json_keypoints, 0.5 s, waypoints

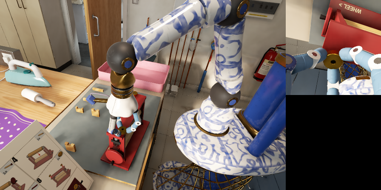R 467 146 205, 0 0 -100, -58 -82 0, 22, tips 0 -19 146, 16 9 146, -17 10 145. Base. Camera 454 512 621, -9 -80 -60, -100 6 8
{"arm": {"points": [467.7, 146.9, 324.7, 479.5, 163.6, 204.6, 455.2, 129.3, 204.8], "thumb": [0.0, -18.9, 146.0], "index": [16.0, 8.9, 145.9], "middle": [-17.3, 9.6, 145.5]}, "base": [0.0, 0.0, 0.000]}

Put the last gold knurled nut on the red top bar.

{"arm": {"points": [467.0, 146.4, 323.4, 483.0, 169.4, 203.2, 449.6, 122.3, 203.7], "thumb": [0.0, -29.7, 146.3], "index": [25.8, 15.6, 146.2], "middle": [-25.5, 14.3, 146.6]}, "base": [0.0, 0.1, 0.000]}
